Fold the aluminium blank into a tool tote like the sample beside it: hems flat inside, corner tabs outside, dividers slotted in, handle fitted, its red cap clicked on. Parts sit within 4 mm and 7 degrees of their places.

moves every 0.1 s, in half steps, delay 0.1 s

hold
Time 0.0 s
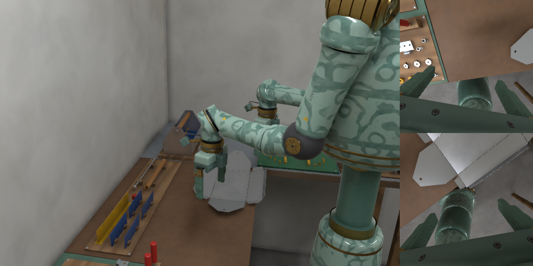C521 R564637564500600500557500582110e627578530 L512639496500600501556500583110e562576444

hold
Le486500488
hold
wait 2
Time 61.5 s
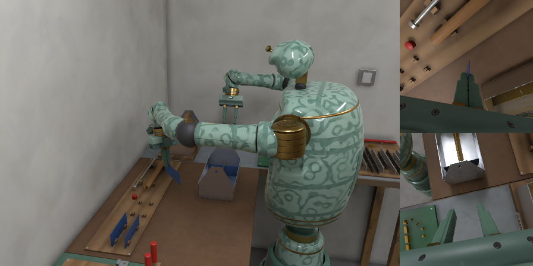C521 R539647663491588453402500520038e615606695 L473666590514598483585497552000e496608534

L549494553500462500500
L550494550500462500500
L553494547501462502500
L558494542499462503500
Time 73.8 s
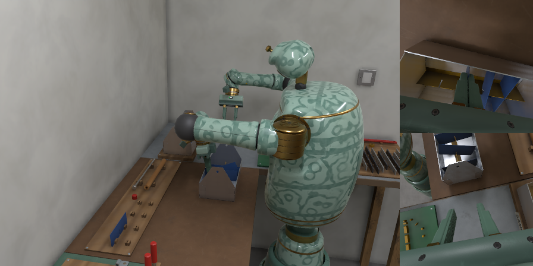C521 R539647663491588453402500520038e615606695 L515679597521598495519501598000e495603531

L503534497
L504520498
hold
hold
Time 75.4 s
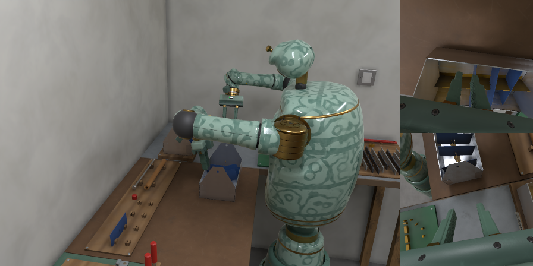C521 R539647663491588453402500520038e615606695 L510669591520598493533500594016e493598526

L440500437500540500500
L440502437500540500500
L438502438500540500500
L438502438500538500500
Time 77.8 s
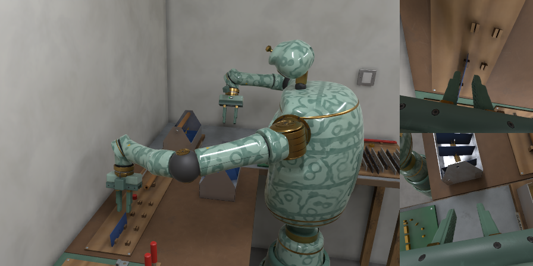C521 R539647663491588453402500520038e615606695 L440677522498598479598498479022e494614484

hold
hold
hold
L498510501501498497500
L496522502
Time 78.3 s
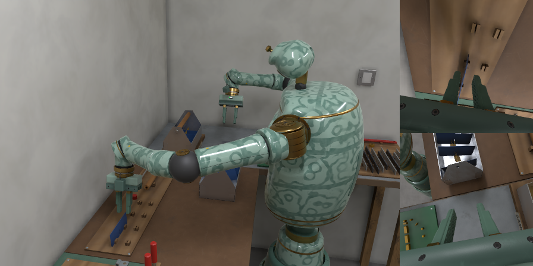C521 R539647663491588453402500520038e615606695 L440677522497598479598498479022e494614484

L498532501501498497500
L500532500
L502520499
hold
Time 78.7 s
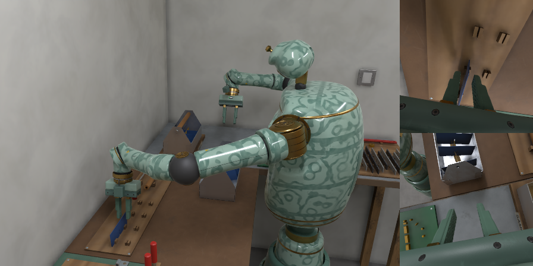C521 R539647663491588453402500520038e615606695 L439684522499598479598496480022e494617486

hold
L500500500500500500478
hold
hold
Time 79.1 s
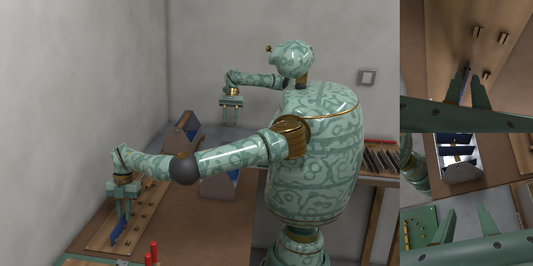C521 R539647663491588453402500520038e615606695 L439684522499598479598496480003e494617486

hold
L500490500
L503452503
L509414511500498500500
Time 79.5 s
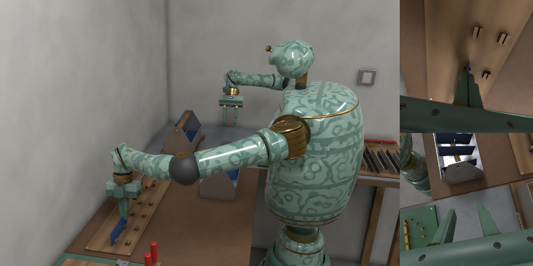C521 R538647663491588453402500520038e615606695 L440683522500598479598496480000e494617487

L525408533500486500500
L540428552500472500500
L553448566498464501500
L558460573498460501500
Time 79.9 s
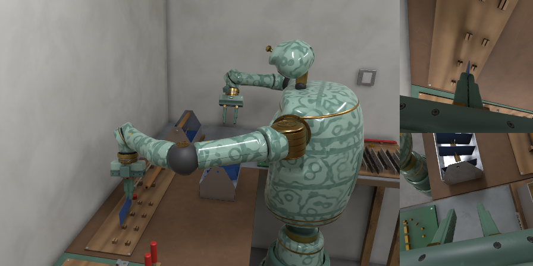C521 R539647663491588453402500520038e615606695 L445666530501598479600497493000e493609486

L560466577500460500500
L560466578500460500500
L560468577500460500500
L561468576500458500500
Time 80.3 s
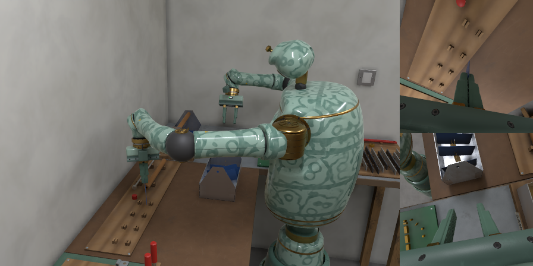C521 R539647663491588453402500520038e615606695 L457659545506598480598498521000e491602493

L559468575499458498500
L560466577499460498500
L560468577500460500500
L560468577500460500500
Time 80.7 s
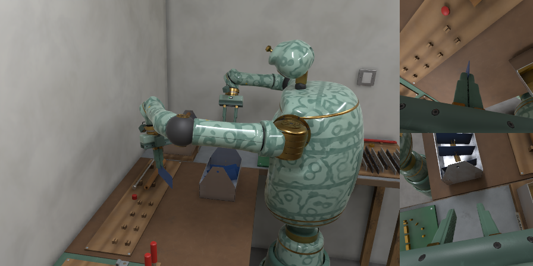C521 R539647663491588453402500520038e615606695 L469653561512598482587498549000e490594503

L561468576500460500500
L562468573500460500500
L570472565500460500500
L577476556500460500500
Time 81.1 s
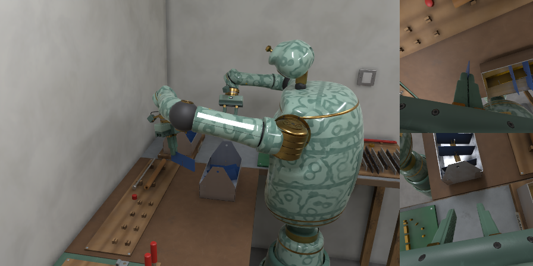C521 R539647663491588453402500520038e615606695 L482646576516598486570499572000e492587513

L587482539501460502500
L592490525501460502500
L593508512500460500500
L587528504500460500500
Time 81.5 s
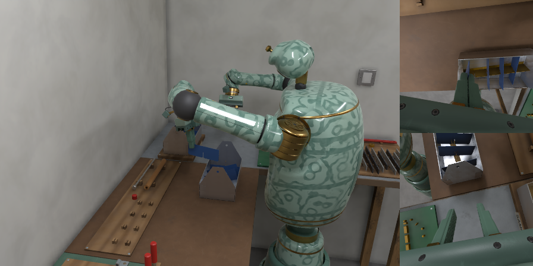C521 R539647663491588453402500520038e615606695 L500644584518598490546500589000e494579518

L564556501500460500500
L537576499502464499500
L515580500501478497500
L504570498
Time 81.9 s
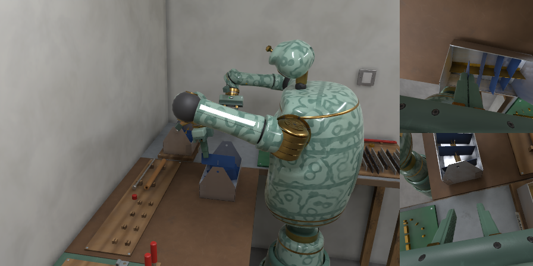C521 R539647663491588453402500520038e615606695 L512656584520598495521500598000e494581518

L500554500
L500536500
L500520500501500502500
hold
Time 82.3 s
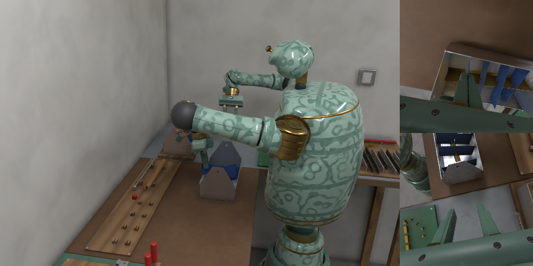C521 R539647663491588453402500520038e615606695 L512666584521598495520500598000e493588519

hold
hold
L504508498
L507518497499500498500
L506532498
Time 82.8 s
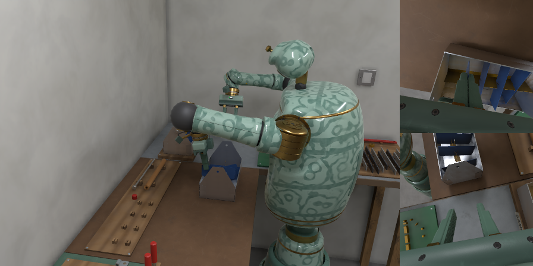C521 R539647663491588453402500520038e615606695 L512667584520598496520500598000e492589519

L502540499
L502550499
L504556498
L506556498
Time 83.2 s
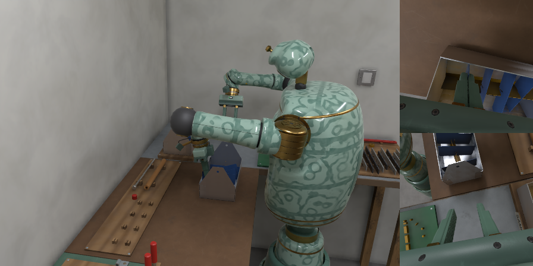C521 R539647663491588453402500520038e615606695 L512676584521598495520500598000e492594520

L504546498
L504532498
L504518498
hold
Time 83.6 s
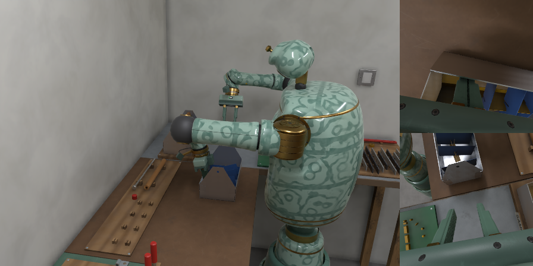C521 R539647663491588453402500520038e615606695 L513685584522597495520500598001e492601521

hold
L501502497501500502512
L502500499500500500500
hold
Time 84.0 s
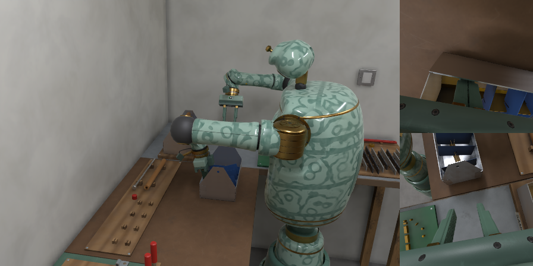C521 R539647663491588453402500520038e615606695 L513685584522598495520500598011e492601521

L500492500501500502500
L500464500501498508500
L502438504503498512488
L515446520502500514500
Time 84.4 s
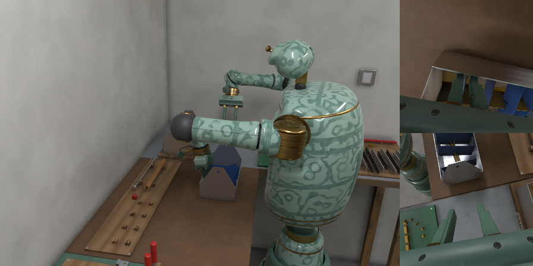C521 R538647663491588453402500520038e615606695 L513681584519598496519500598012e492599521

L535474531502500514500
L561498524504500518500e515480544
L578506503505500522500e517478543
L587508488505500522500
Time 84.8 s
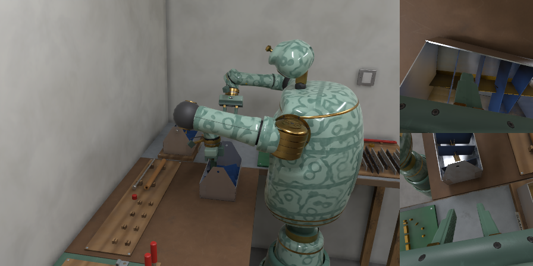C521 R538647663491588453402500520038e615606695 L524676588504600499519500598000e495590529

L579512485504500518500
R500498500 L552522490503500512500
L522534495501500506500
L501542497501500502500
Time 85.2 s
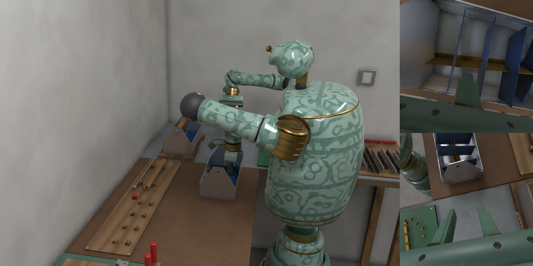C521 R539647663491588453402500520038e615606695 L535681586495600501519500598000e499588538

L494542501
L490526502
L486510502
L486500502
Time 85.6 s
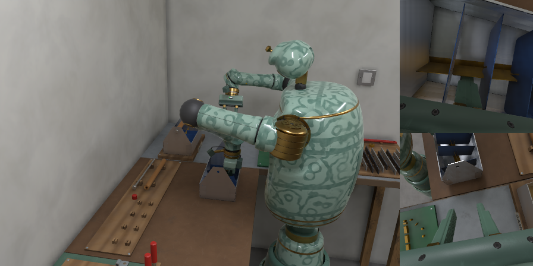C521 R538647663491588453402500520038e615606695 L534687587494600501519500598000e499593539

L487500501
L492498501
L494498501
hold
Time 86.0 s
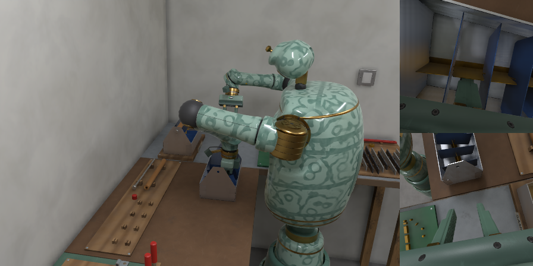C521 R538647663491588453402500520038e615606695 L532687587495600501519500598000e498593537

L500496500
L508482499
L514460498
L508428499498500494500
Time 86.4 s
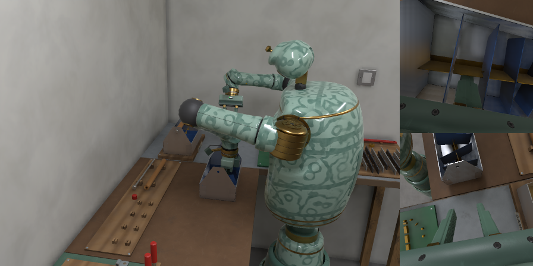C521 R538647663491588453402500520038e615606695 L532684587495600501519500598000e498592537

L498408505498500490514
L493422529497500488500
L498452555497500488500
L508482579498500490500
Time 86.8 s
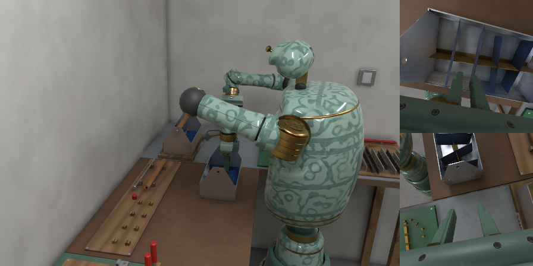C521 R538646663491588453402500520038e615606695 L532669591501600500519500598014e499582534

L518502586498500490500
L518512562
L513514534e509528526
L506510513e502518510
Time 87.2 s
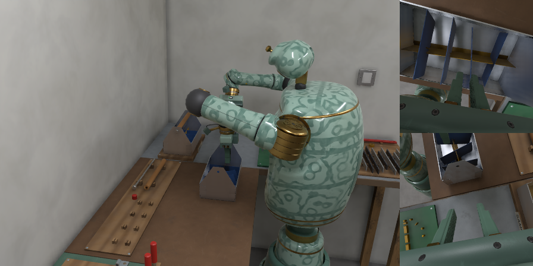C521 R539647663491588453402500520038e615606695 L535669606506600498519501598014e503587546

L502506506e502506506
hold
hold
hold
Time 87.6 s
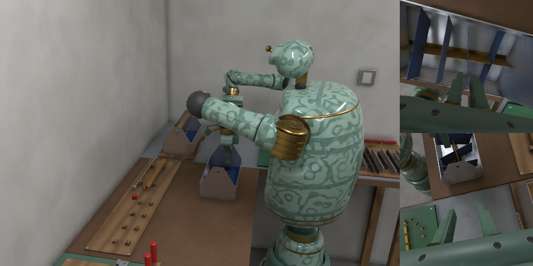C521 R539647663491588453402500520038e615606695 L535670606506600498519501598014e504588546

hold
L513528501502500499503
L523554503
L523560503
L512550502500500500500
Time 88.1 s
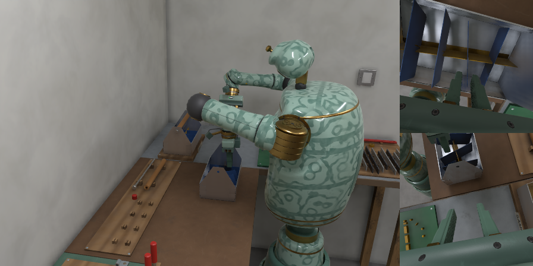C521 R539647663491588453402500520038e615606695 L537676607506600499519500598017e504591548

L506538498
L501526497500500500483
L499512494
L498504490
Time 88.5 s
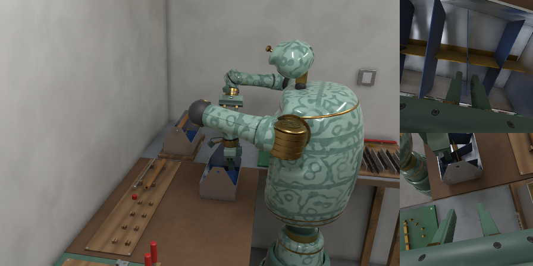C521 R538647663491588453402500520038e615606695 L539684607507600499519500598006e505597550

L498502490
hold
L498502496
L497502497
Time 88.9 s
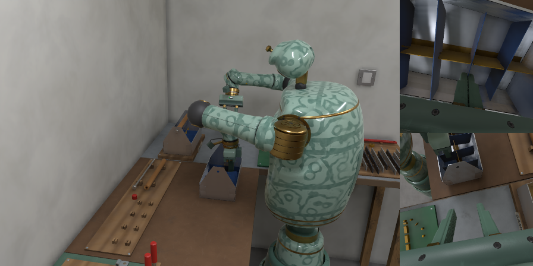C521 R539647663491588453402500520038e615606695 L539685606507600499519500598000e504597549

hold
L497502497500500500514
hold
hold
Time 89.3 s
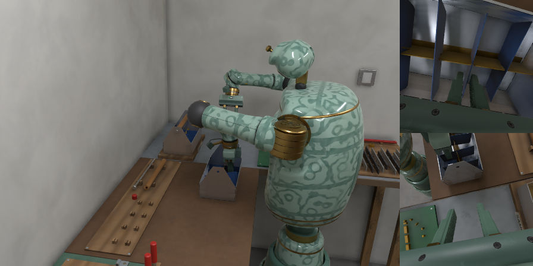C521 R539647663491588453402500520038e615606695 L538685605507600499520500598014e504597549

hold
L502492499
L500466500
L495438498
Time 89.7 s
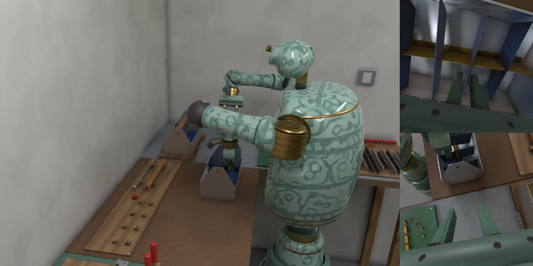C521 R539647663491588453402500520038e615606695 L538684605507600499519500598014e504597549

L485426487
L477434473
L474460455
L477488442
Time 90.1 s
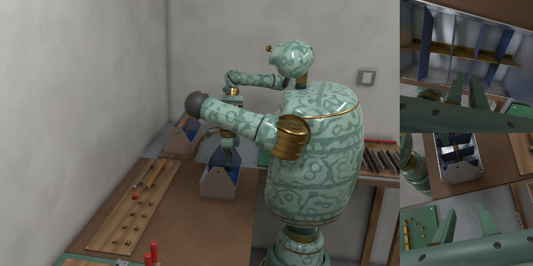C521 R539647663491588453402500520038e615606695 L534670600507600499519499598014e501586541

L487506451
L494510470
L499508487
L499504494
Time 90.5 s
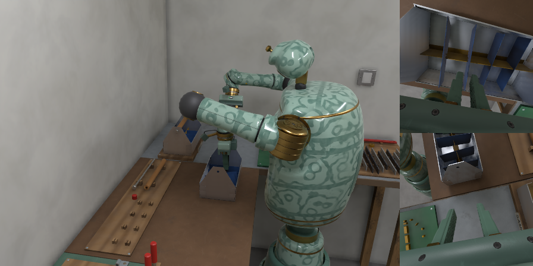C521 R539647663491588453402500520038e615606695 L532671593507600499519499598014e498585536

hold
hold
hold
hold
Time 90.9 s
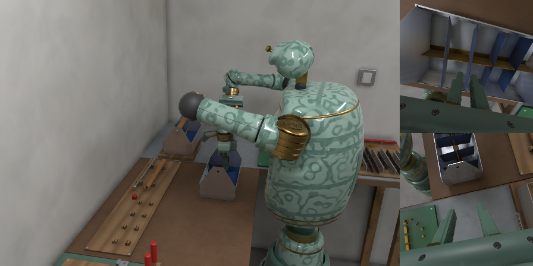C521 R538647663491588453402500520038e615606695 L532671593507600499519500598014e498586535

L506520504
L511538506
L511544504
L504534500e500530509
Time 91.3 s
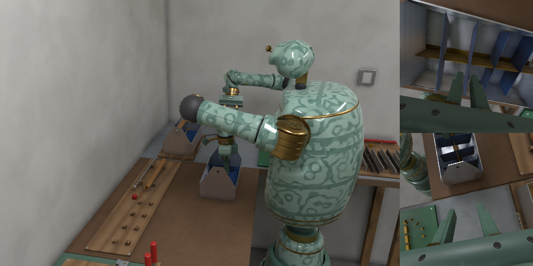C521 R538647663491588453402500520038e615606695 L533676594507600499519500598014e498588537

L502522499e499520503
Le497512499
hold
L502498499500502500486
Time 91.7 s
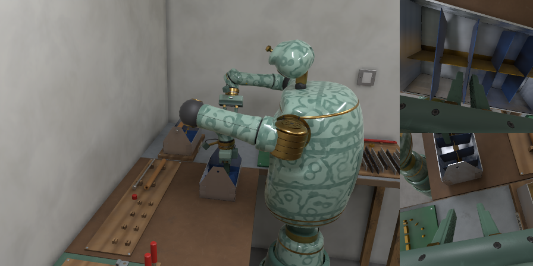C521 R539647663491588453402500520038e615607695 L534681594507600499519500598014e498593538

hold
hold
L499500498
hold
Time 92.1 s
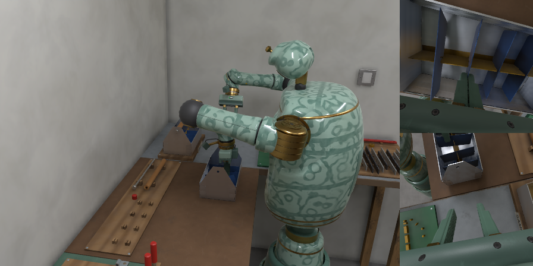C521 R539646663491588453402500520038e615607695 L534680594507600499520500598000e498593538

hold
L502500499499498503500
L502502499501498506500
L504502498503500512500
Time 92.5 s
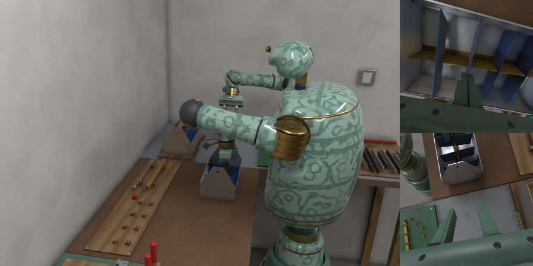C521 R538647663491588453402500520038e615607695 L533680594506600499519500598000e498593538

L504504498503502516500
L504506498504500518500
L502508499504500518500
L504508498505500515500
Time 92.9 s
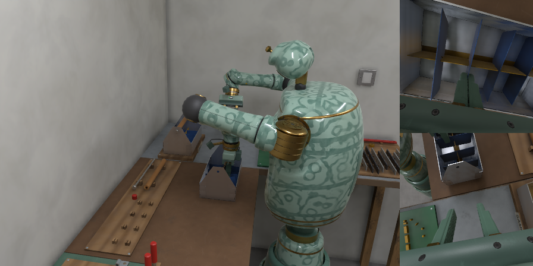C521 R539647663491588453402500520038e615607695 L534682593494600501520500598000e500590542

L502508499504500514500
L502510499502500510500
L502512499501500506500
L500512500
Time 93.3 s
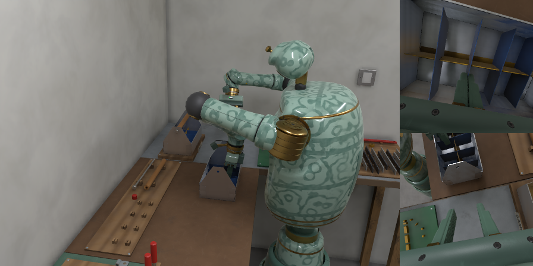C521 R539647663491588453402500520038e615607695 L534684593486599503520500598000e503589546

L500508500
L499502498500500500514
hold
hold
